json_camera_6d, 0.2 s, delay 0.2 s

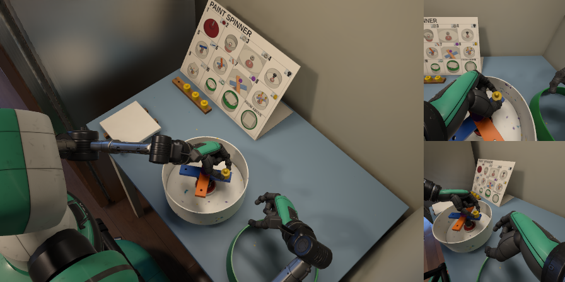R 114 183 977, -61 23 76, 32 -80 50, 27, tips 15 18 124, 15 75 125, 6 43 74, -10 40 66, -22 39 60. L 35 88 1071, 48 71 51, -57 70 -43, 9, tips 16 -31 124, 16 -64 125, 6 -45 63, -10 -43 56, -22 -42 51. Base. Camera 1096, 1 -53 -85
{"right": {"position": [0.114, 0.183, 0.977], "rotation": [-0.722, -0.553, -0.416, 0.324, -0.801, 0.503], "gripper": 0.027, "thumb": [0.015, 0.018, 0.124], "index": [0.015, 0.075, 0.125], "middle": [0.006, 0.043, 0.074], "ring": [-0.010, 0.040, 0.066], "little": [-0.022, 0.039, 0.060]}, "left": {"position": [0.035, 0.088, 1.071], "rotation": [0.667, 0.082, -0.740, -0.568, 0.699, -0.434], "gripper": 0.009, "thumb": [0.016, -0.031, 0.124], "index": [0.016, -0.064, 0.125], "middle": [0.006, -0.045, 0.063], "ring": [-0.010, -0.043, 0.056], "little": [-0.022, -0.042, 0.051]}, "base": [0.000, 0.000, 0.000]}

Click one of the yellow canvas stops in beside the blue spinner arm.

{"right": {"position": [0.114, 0.184, 0.977], "rotation": [-0.722, -0.553, -0.416, 0.324, -0.802, 0.502], "gripper": 0.027, "thumb": [0.015, 0.017, 0.125], "index": [0.015, 0.075, 0.125], "middle": [0.006, 0.044, 0.074], "ring": [-0.010, 0.040, 0.066], "little": [-0.021, 0.039, 0.060]}, "left": {"position": [0.036, 0.086, 1.069], "rotation": [0.666, 0.081, -0.742, -0.568, 0.699, -0.433], "gripper": 0.000, "thumb": [0.019, -0.062, 0.110], "index": [0.021, -0.031, 0.110], "middle": [0.006, -0.045, 0.062], "ring": [-0.010, -0.043, 0.056], "little": [-0.022, -0.042, 0.051]}, "base": [0.000, 0.000, 0.000]}
